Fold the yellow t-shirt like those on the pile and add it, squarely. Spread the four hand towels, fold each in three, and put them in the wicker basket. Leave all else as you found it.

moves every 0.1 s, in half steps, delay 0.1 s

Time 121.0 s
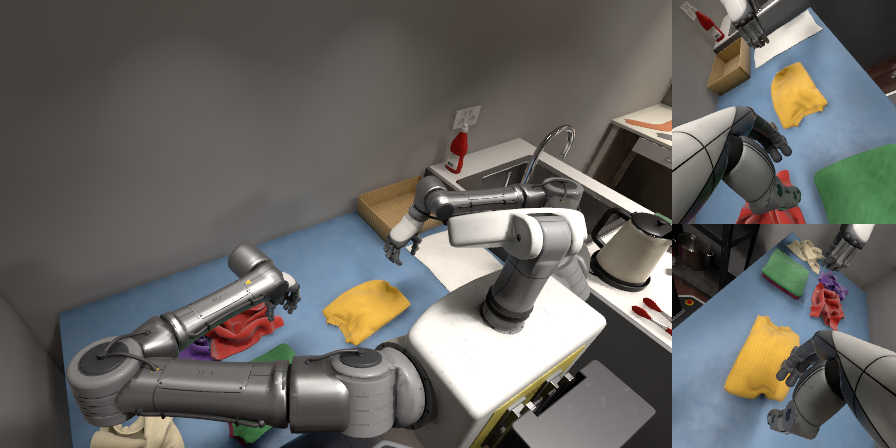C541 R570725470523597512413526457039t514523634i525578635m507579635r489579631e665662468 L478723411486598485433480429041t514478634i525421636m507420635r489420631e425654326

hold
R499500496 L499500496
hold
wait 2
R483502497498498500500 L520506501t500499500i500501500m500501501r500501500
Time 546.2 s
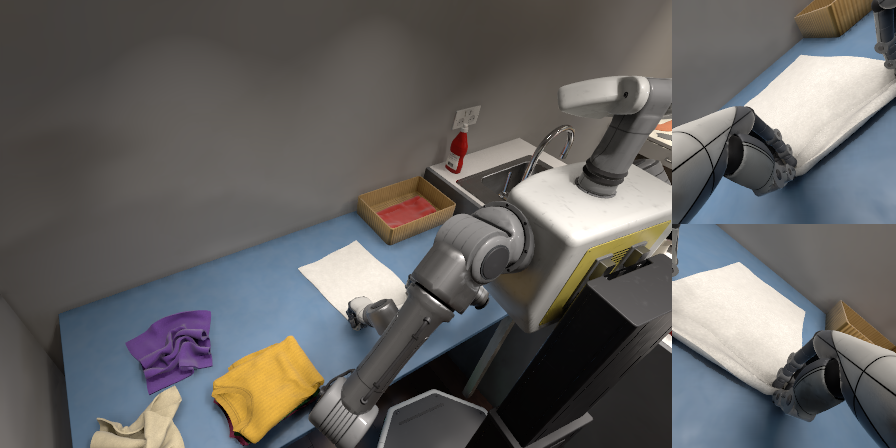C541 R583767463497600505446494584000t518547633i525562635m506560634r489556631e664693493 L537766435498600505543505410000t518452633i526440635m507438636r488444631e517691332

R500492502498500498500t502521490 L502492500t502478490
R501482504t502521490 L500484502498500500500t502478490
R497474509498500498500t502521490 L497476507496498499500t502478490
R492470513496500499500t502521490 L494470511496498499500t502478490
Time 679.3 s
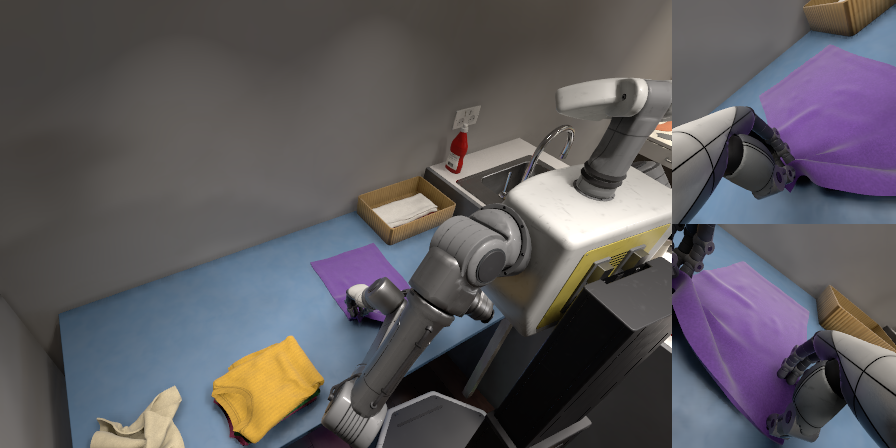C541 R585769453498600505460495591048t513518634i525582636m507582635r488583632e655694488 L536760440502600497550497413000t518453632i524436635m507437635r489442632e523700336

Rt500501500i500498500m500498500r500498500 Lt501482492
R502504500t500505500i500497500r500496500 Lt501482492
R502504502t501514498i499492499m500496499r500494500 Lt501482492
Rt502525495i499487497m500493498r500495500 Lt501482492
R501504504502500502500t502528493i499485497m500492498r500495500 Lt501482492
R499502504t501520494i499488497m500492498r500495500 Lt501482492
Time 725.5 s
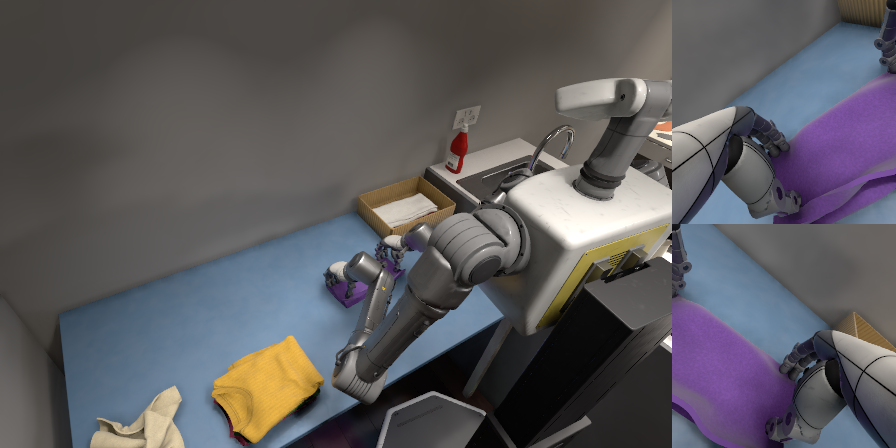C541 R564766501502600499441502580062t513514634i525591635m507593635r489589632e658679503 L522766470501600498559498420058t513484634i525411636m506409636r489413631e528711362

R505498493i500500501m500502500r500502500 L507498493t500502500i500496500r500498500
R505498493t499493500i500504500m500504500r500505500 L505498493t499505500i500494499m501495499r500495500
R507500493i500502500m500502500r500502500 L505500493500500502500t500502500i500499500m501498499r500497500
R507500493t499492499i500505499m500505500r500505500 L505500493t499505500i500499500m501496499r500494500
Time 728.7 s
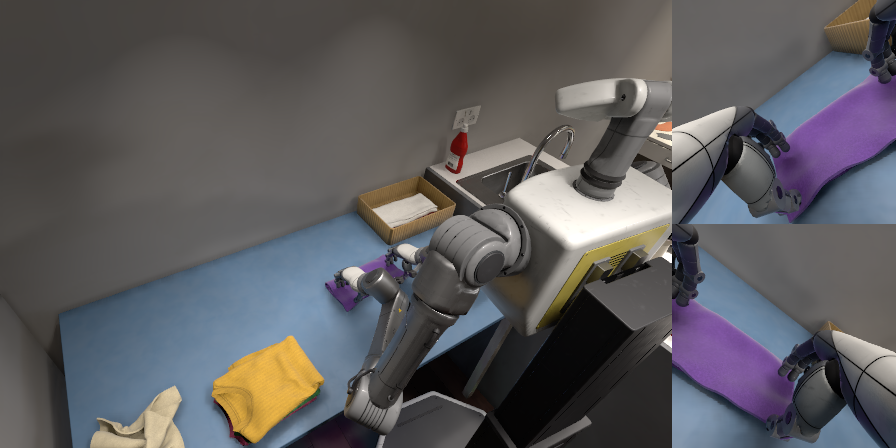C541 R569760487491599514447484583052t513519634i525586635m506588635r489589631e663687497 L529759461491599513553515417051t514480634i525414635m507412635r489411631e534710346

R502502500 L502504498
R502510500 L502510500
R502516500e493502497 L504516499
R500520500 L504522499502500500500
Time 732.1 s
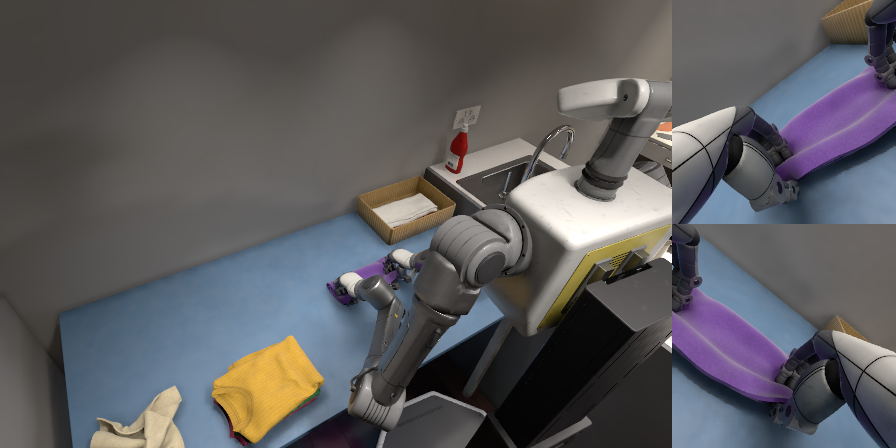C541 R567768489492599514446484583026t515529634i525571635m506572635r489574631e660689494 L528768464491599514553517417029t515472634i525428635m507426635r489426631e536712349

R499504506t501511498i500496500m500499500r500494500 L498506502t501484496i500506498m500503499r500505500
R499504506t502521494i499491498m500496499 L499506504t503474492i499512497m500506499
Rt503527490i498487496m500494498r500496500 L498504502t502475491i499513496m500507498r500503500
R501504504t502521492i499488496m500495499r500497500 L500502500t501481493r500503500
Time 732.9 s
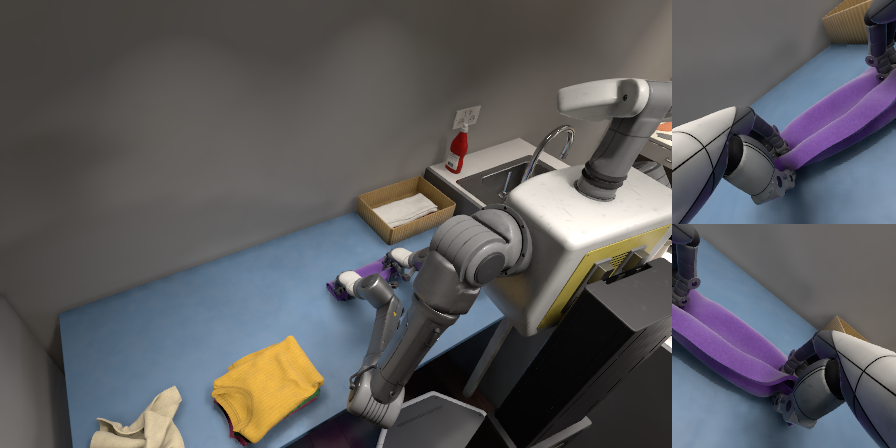C541 R566769491492599514446484583006t518544631i525565634m507567634r489566632e660689494 L527769465491599514553517417009t517458632i525434634m506431634r489432632e535712350

R501504506t501517493m500495499 L498506502t501481492i499512496m500508498
R499504506t501518493i499488496 L498506502t501481492i499512496
Rt501518493 L498504502t501481492
R501504504t501518493i499487496m500495499r500499500 L498504502t501481492i499513496
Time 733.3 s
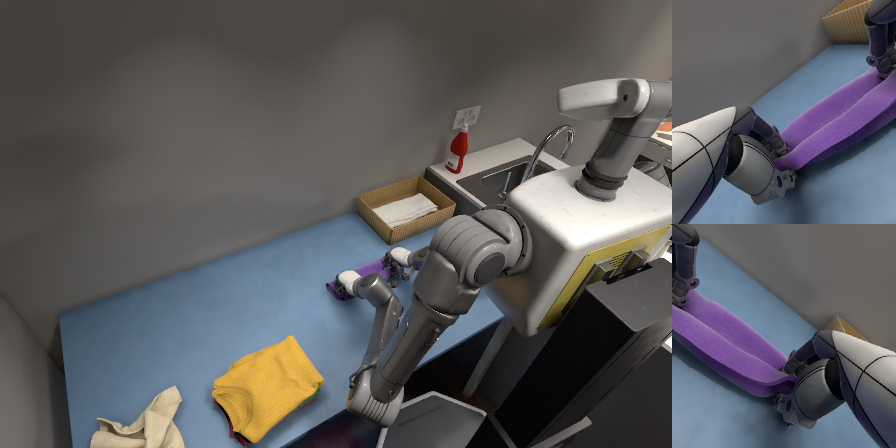C541 R566769492492599514446484583006t518543631i524565634m507566634r489564632e660689495 L527769466491599514553517417009t517458632i524434634m506432635r489434632e535712351

Rt501519492 Lt501480492r500502499
Rt501519492m499494498r500498500 Lt502480492m500508498
Rt501520492i498487496 Lt502479491m500508497
Rt502520492 Lt502479491r500503500
R502504502t502520492i498486495m500494498 Lt502479491i498513495
Rt502520491m500493498r500498500 Lt502479491
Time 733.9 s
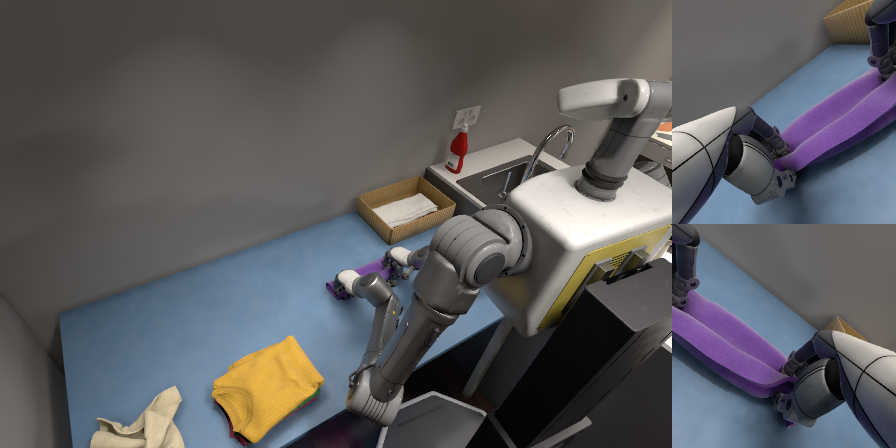C541 R566768492492599514446484583005t518543632i524564635m506566634r489563632e659689495 L527768466491599514553517417009t517458632i525435634m507432635r489435632e535712351

R503504504t502520491 Lt502479491
Rt502521491 Lt502479491
Rt502521491 Lt502479491
R502504502t502521491 Lt502479491
R502496502t502521491i498485495 L500498500t502479491
R502484502t502521491 L500486500t502479491
R501474504t502521491 L500474500t502479491
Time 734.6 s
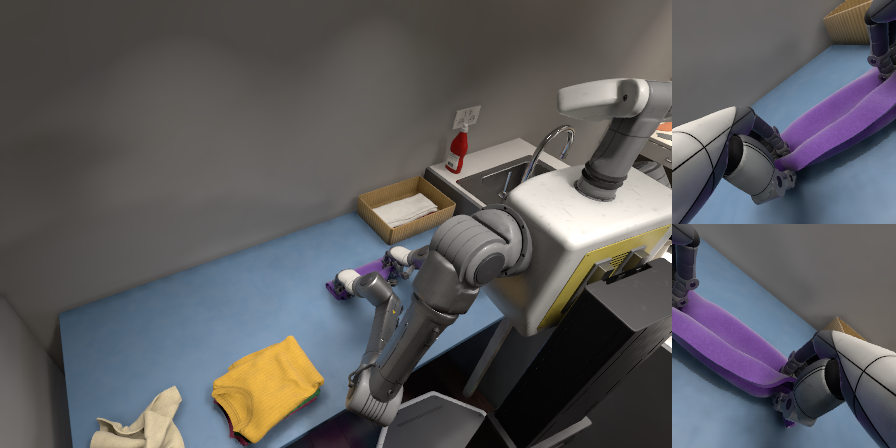C541 R566768492492599513446484583005t518543632i524565635m506565634r489562632e660689495 L527768466492599514553516417008t517458632i524435634m507433635r489435632e535712351

R501466504t502521491m500493497r500498499 L500466502t502479491
R499462504t502522491e499480516 L498462502t502479491
R499460504t502522491e497478519 L499460504t502479491
R499462506498502500500t502522491i499484494e499480516 L499462504t502479491
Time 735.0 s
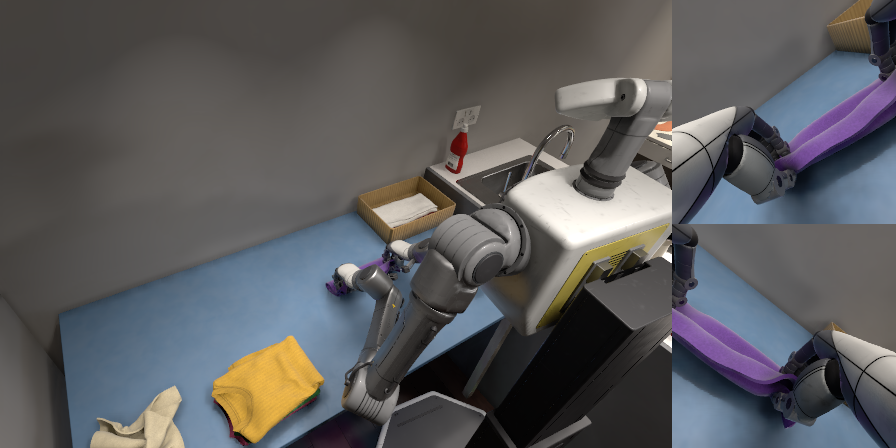C541 R565761493492599513446484583005t518544632i524565635m506565634r489561631e660686497 L526761467492599514553516417008t517458632i524435634m507433635r489436632e533711351

R499462506t502522491 L497462507498500498500t502479491
R497462507498500498500t502522490m500492497 L497462509t502479491m500508497
R497464507497500496500t502522490r500498500 L497460509496500499500t502479491
R495462509497500496500t502522490 L497462507493500497500t502479491
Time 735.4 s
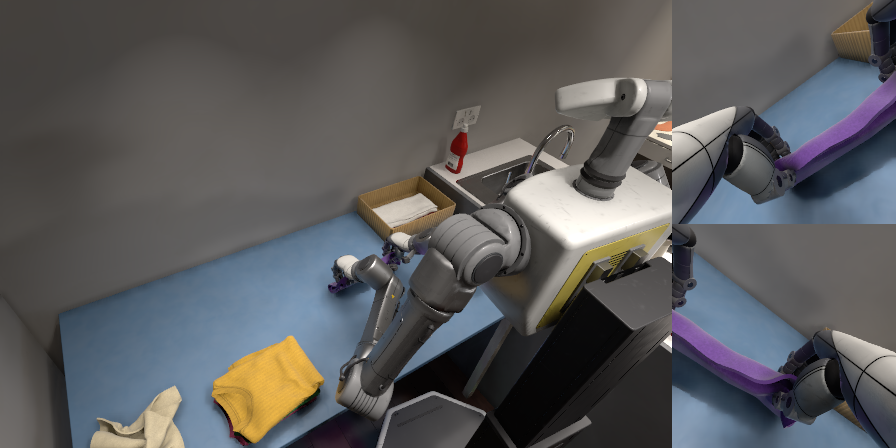C541 R564753494493599512447486584004t518544633i525564635m507565635r489561631e660682501 L525753469493599513553515417008t517458632i524435634m507433634r489436632e530710353

R497462509495500497500t502522490i497484494e495474519 L495462507493500497500t502479491e472492525
R497462509493500497500t502522490e495472519 L495462509495500497500t502479491
R495462509493500497500t502522490e495472519 L496462511493500495500t502479491i498514495
R495468507495500497500t502522490 L495466509493500497500t502479491
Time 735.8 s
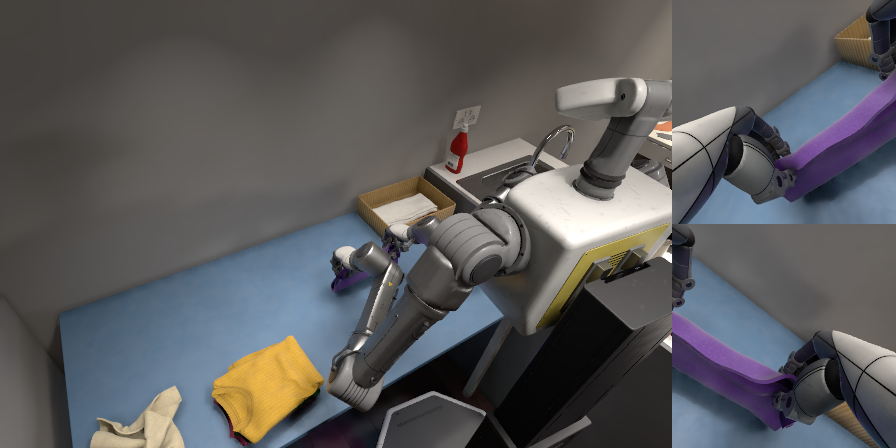C541 R563745496495600508447491584004t518544633i524564635m507564634r489560632e659677504 L524746470495600509554510416008t517458632i524435634m507434634r489436632e525709357

R497474507497500496500t502523490 L497476507495500497500t502479491
R500484502t502523490 L500484502498500498500t502478491r500502499
Rt502523490i498483494 L502492500t502478491
R502498500500500500500t502523490 Lt502478491
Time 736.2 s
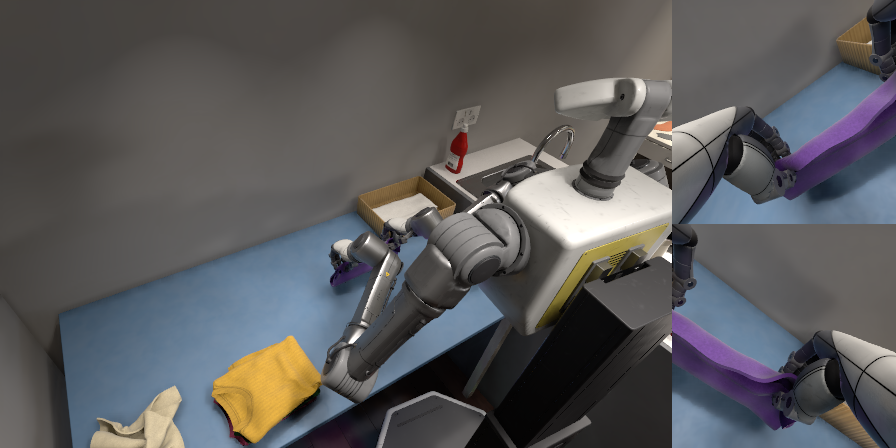C541 R562741497497600506446493584004t518544633i524564635m507564634r489559632e658674506 L523741471497600506554506416008t517458632i524435635m507434634r489436632e522708361

Rt502523490 Lt502478491
Rt502523489m499492497r500499500 Lt502478491r500502499
Rt502523489 Lt502478491
Rt502524489 Lt502478491
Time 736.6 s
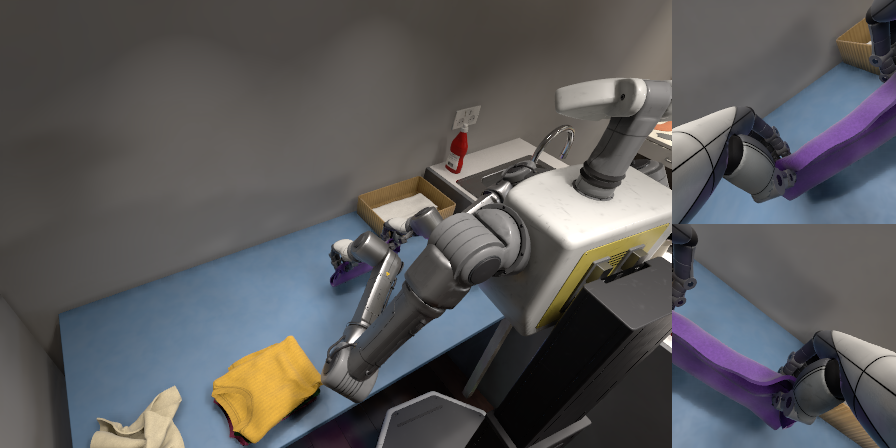C541 R562741497497600506446494584004t517543633i525564636m507564635r489559632e658674506 L523741471497600506554506416008t517458633i524435635m507434634r489436632e522708362

Rt502524489 Lt502478490i499515495
Rt502524489 Lt502478490m499508497
Rt502524489 Lt502478490r500503500
Rt502524489m500492497 Lt502478490
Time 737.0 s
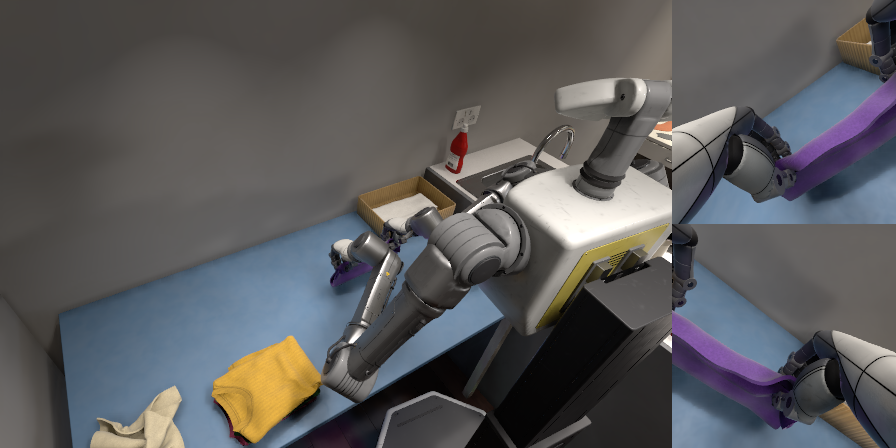C541 R562741497497600506446493584004t517543633i525564636m506564635r489559632e658674506 L523741471497600506554506416008t517458633i525435635m507434635r489436632e522708362

Rt502524489 Lt502478490
Rt502524489 Lt502477490
Rt502524490r500499499 Lt502477490
Rt502524490 Lt502477490
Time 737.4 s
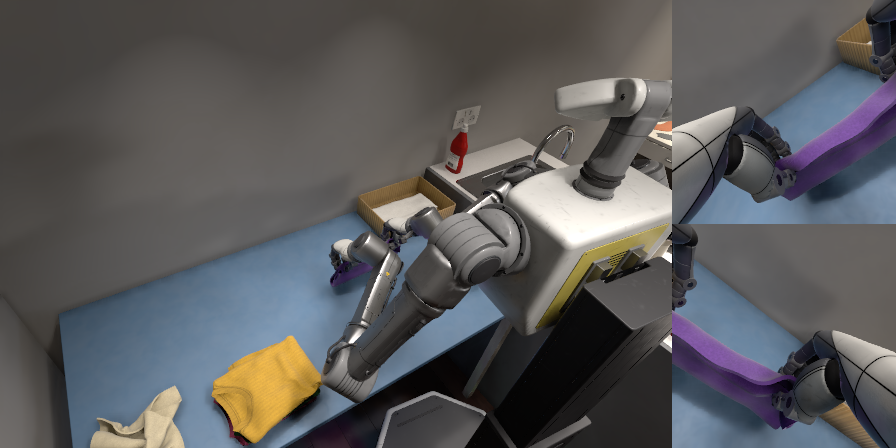C541 R562741497497600506446493584004t517543633i525564636m507564635r489559632e658674506 L523741471497600506554506416008t517458633i525435635m506434635r489437632e522708362

Rt502524490 Lt502477490m500509497
Rt502524489i497483493m499491497r500498500 Lt502477490
Rt502524489 Lt502477490
Rt502524489 Lt502477490i498515494
Rt503525489i498482493 Lt502477490
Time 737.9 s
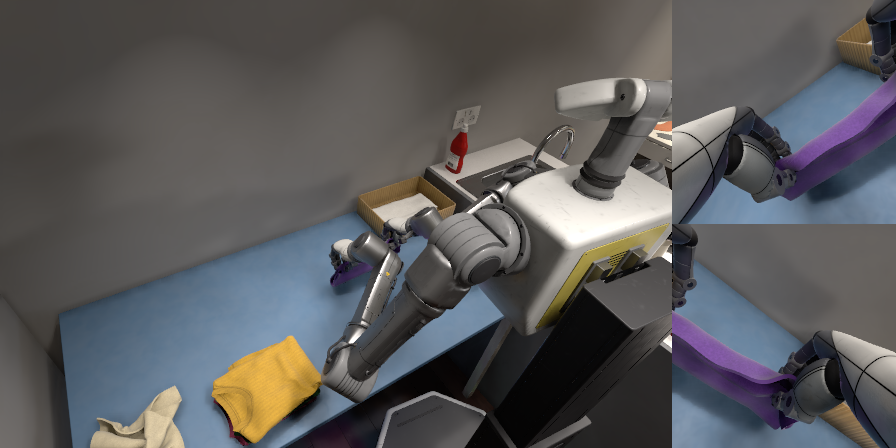C541 R562741497497600506446494584004t517543633i524564636m506563635r489558632e658674506 L523741471497600506554506416007t517458633i525435635m507434635r489437632e522708362

Rt503525489 Lt502477490
R504494501t503525489 L504494501t502477490
R511482508498498500500t503525489 L509482509500502500500t502477490
R521468519t503525489 L519468517498504500500t502477490
R533452531498498500500t503525489e535460529 L531450532498504500500t502477490
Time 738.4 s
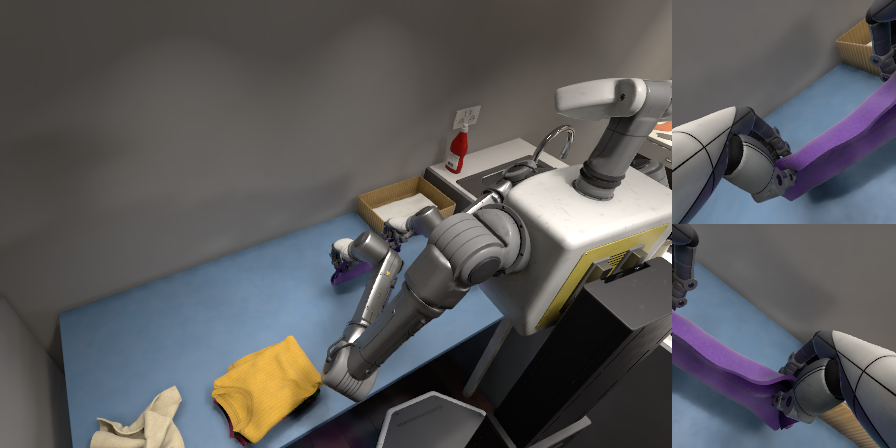C541 R563740498497600505446494584004t517543633i524564636m506563635r489558632e659673507 L524740472497600506554506416007t517458633i525435635m507434635r489437632e522709363

R540442538498498500500t503525489e544450534 L539440540498506500500t502477490
R545440543498498498500t503525489 L544438546498506498500t502477490
R546446545498496498500t503525489 L544446546496506499500t502477490
R546458545498496498500t503525488 L544456548496506501500t502477490
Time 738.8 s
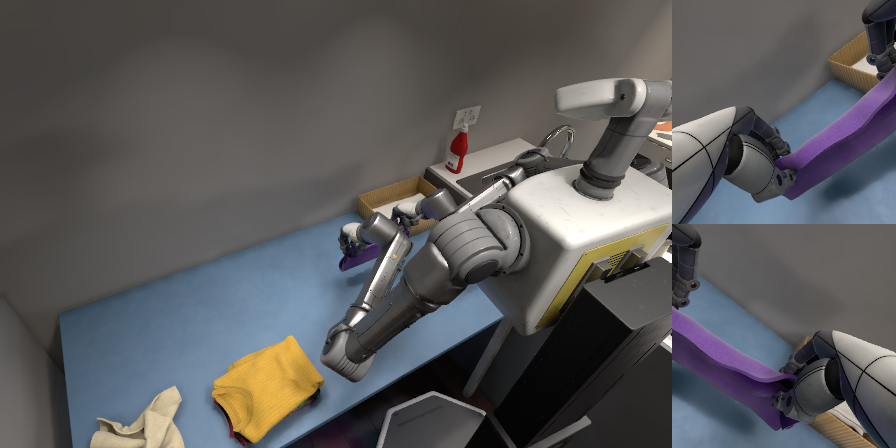C541 R571728507497600504444495583004t517543633i524564636m506563635r489558632e672662515 L532728482498600504550505414007t517458633i525435635m507434635r489437632e522710380

R546468547498498498500t503525488e555456518 L546468549498506500500t502477490e508496580
R551478551498498498500t503525489e557458513 L549476553498506498500t502477490
R555484552498496498500t503525489e562462508 L551482555498508498500t502477490
R557486556498496498500t503525489e564462506 L555484556500508498500t502477490
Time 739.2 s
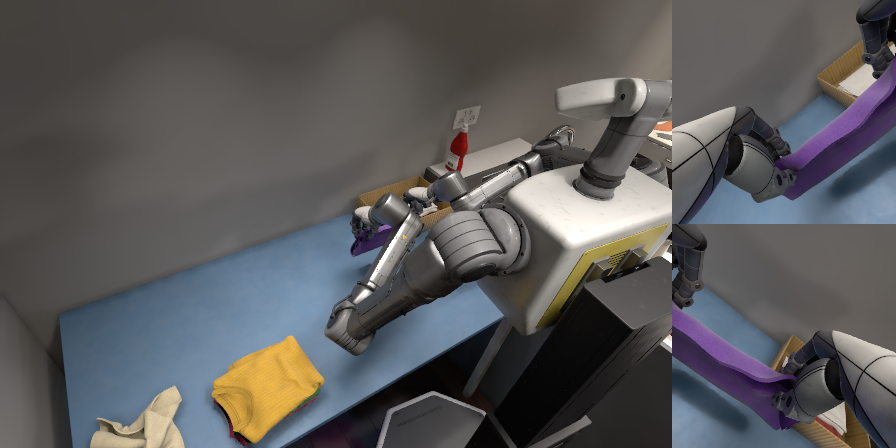C541 R580722516498600502443497582004t517543633i524564636m506563635r489558632e681655517 L540722491498600502547503412007t517458633i525435635m507434635r489437632e524709393

R560486559498496498500t503525488e563462502 L560486557500506498500t502477490
R560486561t503525488e565460500 L560486559498506498500t502477490
R560488561500496500500t503525488 L560488561498508500500t502477490
R558490562500496498500t503525489 L558490562500508500500t502477490
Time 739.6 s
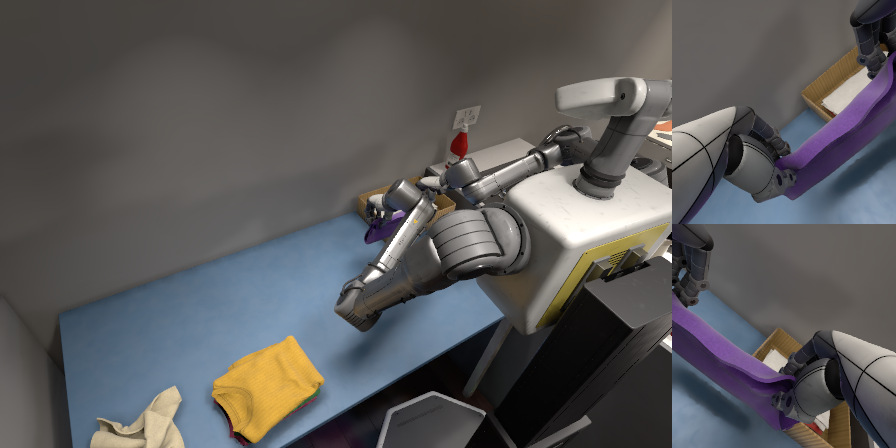C541 R592720529499600501440499580004t517543633i524564636m506563635r489558632e694647518 L552720504499600501543501410007t517458633i525435635m507434635r489438632e530708409

R557490564498496498500t503525489 L556490562502506498500t502477490
R552492563498496500500t503525489 L550490563502506498500t502477490e518472566
R548494563500496500500t503525488 L546492562500506500500t502477490e499460569
R540494563t503525488 L540494561500506500500t502477490e492454568
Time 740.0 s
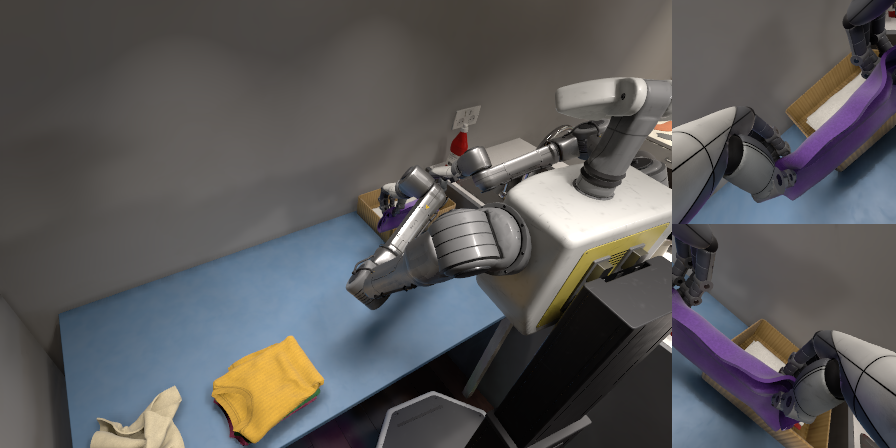C541 R605718545499600499437500578004t517543633i524564636m506563635r489558632e707639516 L566718520500600500538500408007t517458633i525435635m507434635r489438632e536701427

R534496561500496500500t503525488 L532496562502506498500t502477490e492452562
R526496563t503525489 L524498563502506498500t502477490e489450560
R518496566500498500500t503525489 L517498566502506498500t502477490e489446560
R511496571502498500500t503525489 L509498571502506498500t502477490e501450557
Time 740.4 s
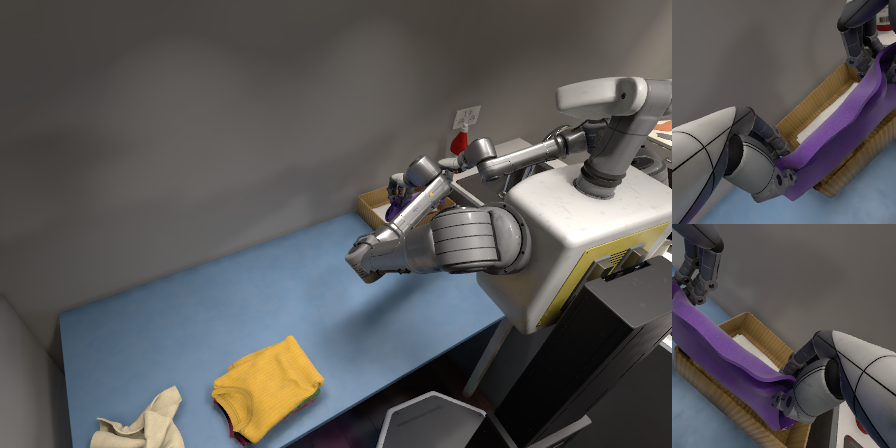C541 R612718557500600499436500577004t517543633i524564636m506563635r489557632e709635516 L572718532499600499535499406007t517458633i525435635m507434635r489438632e535694437

R504496576502496500500t503525488 L502496577t502477490e517454554
R496498580t503525488 L494498580502504500500t502477490
R492498578t503525488e444486519 L492498578502504500500t502477490r500502499
R492498564502498500500t503525489e448488516 L490496564504504499500t502477490
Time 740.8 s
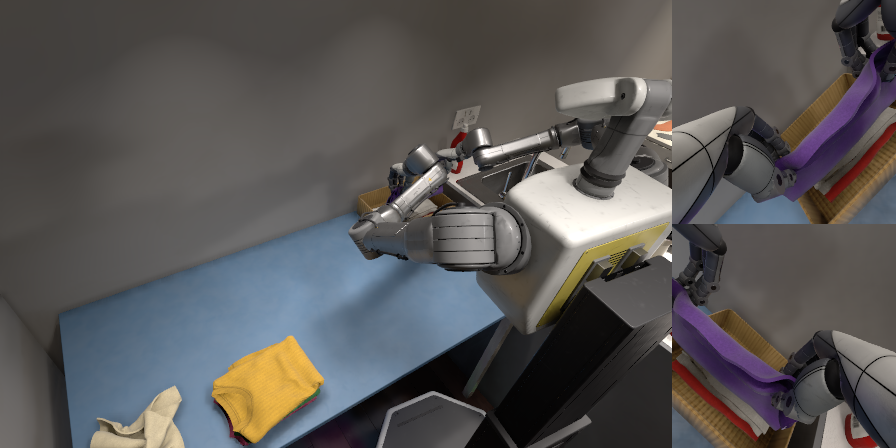C541 R613718576500600499434501575004t517543633i524564636m506563635r489557632e701631519 L573718551499600498532499405007t517458633i525435635m507434635r489438632e540681451

R491494544t503525489 L491496546t502477490
R495494519t503525489 L491496520t502477490
Rt503525488 L496496503t502477490
Rt503525488 Lt502477490
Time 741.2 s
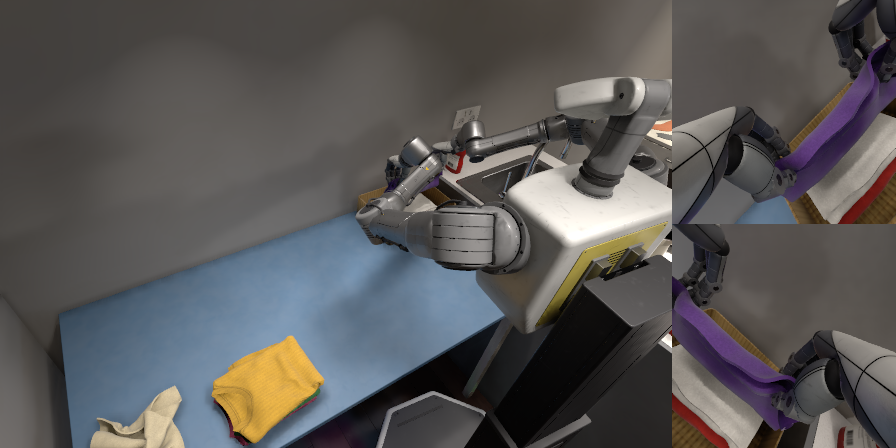C541 R611718584500600499433500574004t517543633i524564636m506563635r489557631e696630520 L572718559500600499530499405007t517458633i525435635m507434635r489438632e542678455

Rt503525488 Lt502477490
Rt503525489 Lt502477490
Rt503525489 Lt502477490
R497500494t503525489 L495498497t502477490
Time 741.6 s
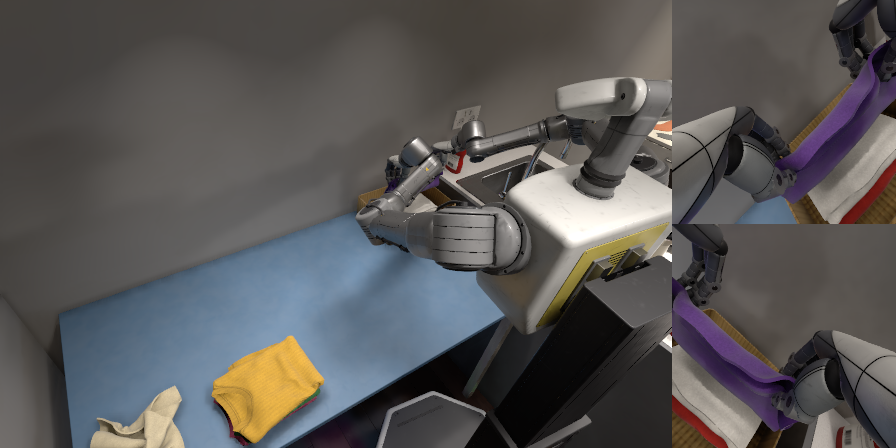C541 R612718584500600500433500575004t517543633i524564636m506563635r489557631e696630520 L572718559500600500530500405007t517458633i525435635m507434635r489438632e542678455

Rt503525489 L495498495t502477490
Rt503525488 Lt502477490
R499498494t503525488 Lt502477490
Rt503525488 Lt502477490
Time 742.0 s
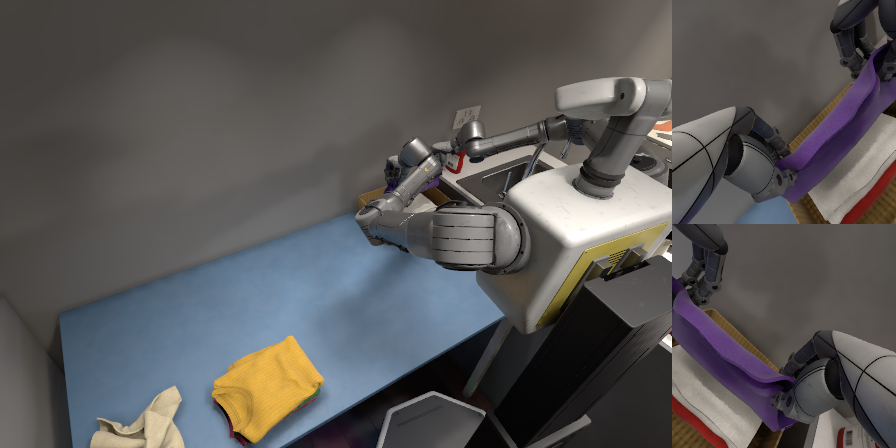C541 R611718584500600500433500575004t517543633i524564636m506563635r489557631e696630520 L572718559500600500530500405007t517458633i525435635m507434635r489438632e541679454

Rt503525489 Lt502477490
Rt503525489 Lt502477490
Rt503525489 Lt502477490
Rt503525488 Lt502477490
R496500501t503525488 L496502503t502477490
R491506507t503525488 L491506509t502477490
R486514516t503525489 L486512516t502477490
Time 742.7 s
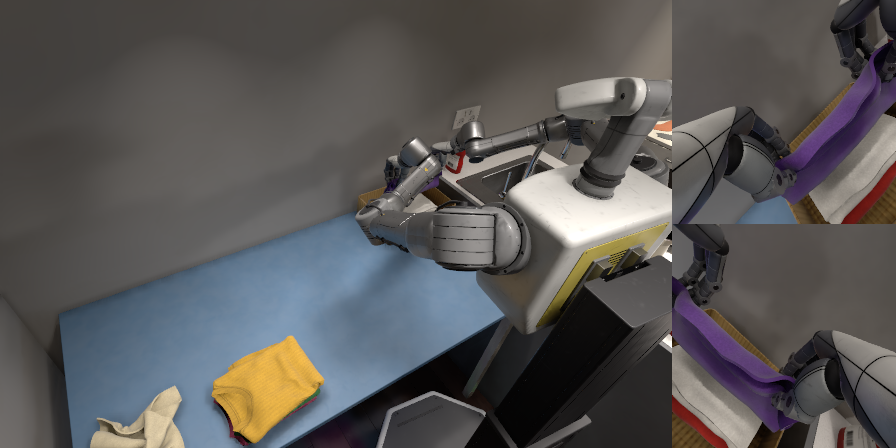C541 R611719585500600500433500575004t517543633i524564636m506563635r489557631e696631520 L571718560500600500530500405007t517458633i525435635m507434635r489438632e541678454

R483518523t503525489 L481520521t502477490
R484520525t503525489 L480524525t502477490
R483522523t503525488 L482524525t502477490
R483524521t503525488 L483524523t502477490
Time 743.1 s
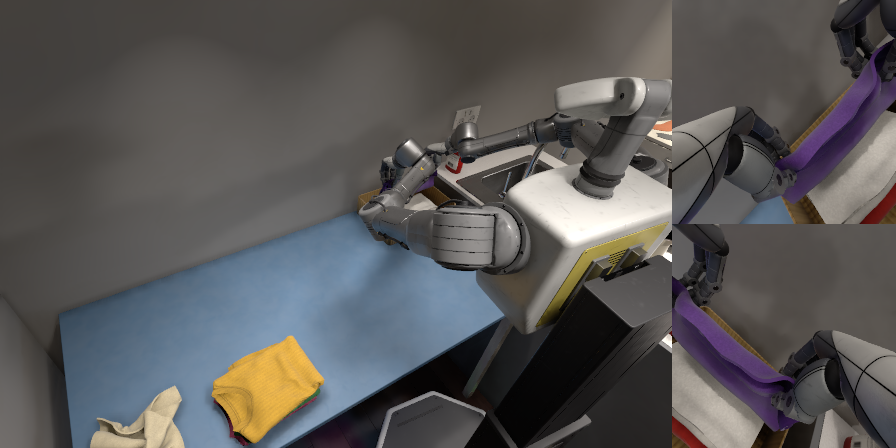C541 R607723590500600499433500574004t517543633i524564636m506563635r489557631e689633521 L568723565500600499530500405007t517458633i525435635m507434635r489438632e544676457

R485526519t503525488 L485526521t502477490
R485526519t503525489 L483526519t502477490
R485526519t503525489 L483526519t502477490
R485528519t503525489 L485528521t502477490
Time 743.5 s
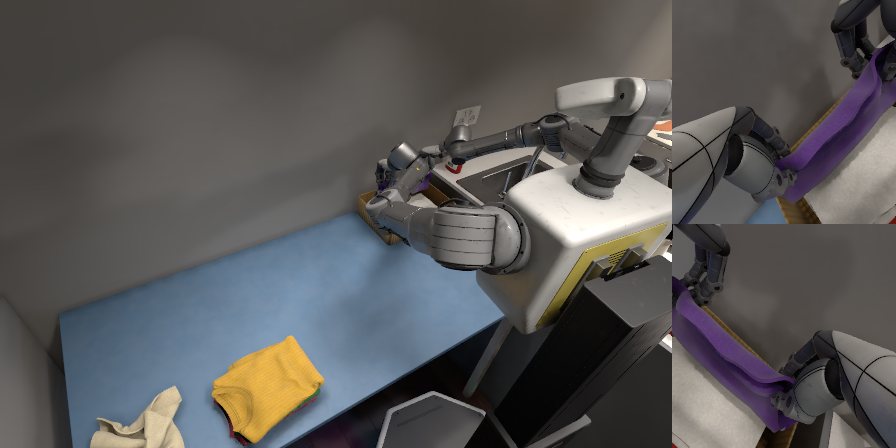C541 R604729595500600499433500574004t517543633i524564636m506563635r489557631e680638522 L565729571500600499530499405007t517458633i525435635m507434635r489438632e548674460

R485532519t503525488 L485532521500500498500t502477490
R488532514t503525488 L488532514t502477490e551466526
R493532507t503525488 L491532507t502477490e550468521
R499532494t503525489 L497530494t502477490e532484509
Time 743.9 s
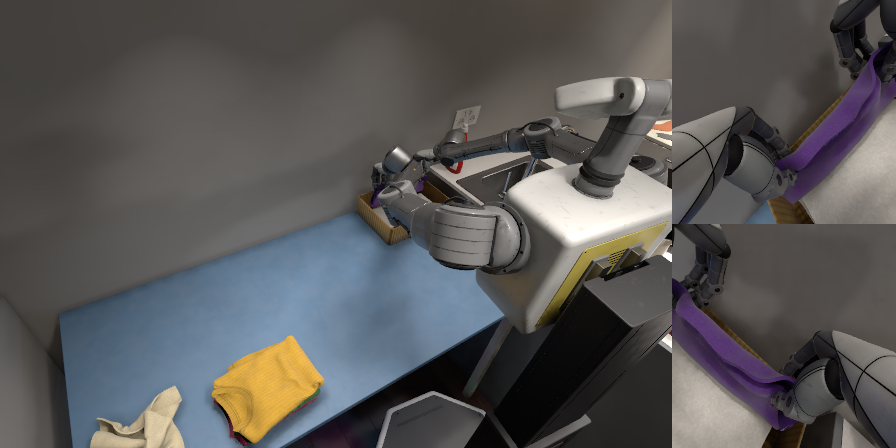C541 R602737600499600499433500574004t517543633i524564636m506563635r489557631e670644520 L562737575501600498530498405007t517458633i525435635m507435635r489438632e556669464

R505532481t503525489 L505528481t502477490e510504496
R512530472t503525489 L508528472t502477490e490514489
R513528468t503525488 L513528468502502500500t502477490e484518488
R517526467t503525488 L515526465t502477490e484522486
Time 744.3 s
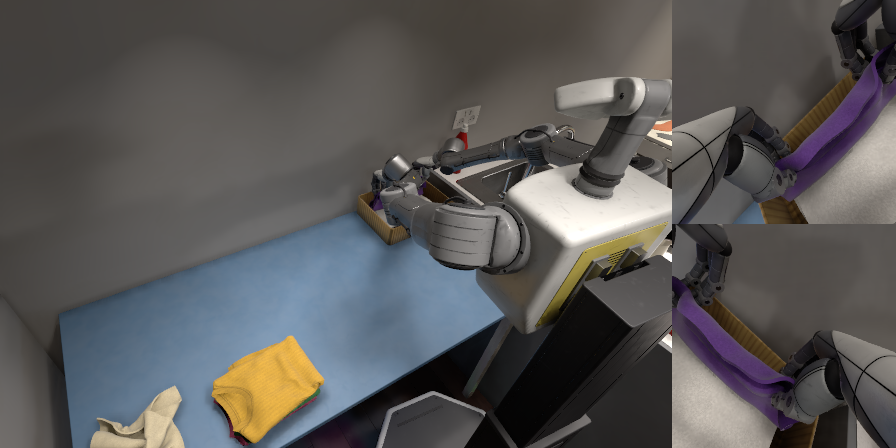C541 R603744597500600500433500574004t517543633i524564636m506563635r489557631e669649519 L563744573500600499530499405007t517458633i525435635m507435635r489438632e557669464

R517524467t503525488 L515526465t502477490e490522485
R517524465t503525489 L517526465t502477490e492524487
R519524465t503525489 L515524467t502477490
R519522465t503525489 L517522467t502477490
